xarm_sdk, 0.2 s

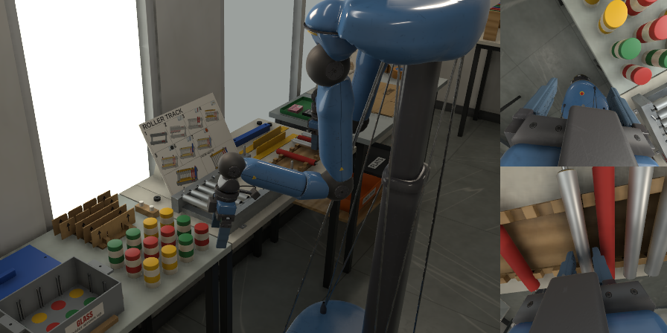R 366 -507 39, 0 1 -100, -12 -99 -1, 33. L 302 401 148, 13 11 -99, 64 -77 0, 94. Base. Camera -411 1544 1081, 42 -78 -47, -88 -48 2
right.set_servo_cartesian([366.2, -506.9, 38.6, -179.6, 0.1, -6.6])
right.set_gripper_position(299)
left.set_servo_cartesian([301.5, 401.5, 147.8, 180.0, -9.7, 39.5])
left.set_gripper_position(850)
base.move(0.0, 0.0, 0.0)

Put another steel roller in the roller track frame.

right.set_servo_cartesian([366.3, -506.9, 29.3, -179.7, 0.0, -6.6])
base.move(0.0, -0.1, 0.0)
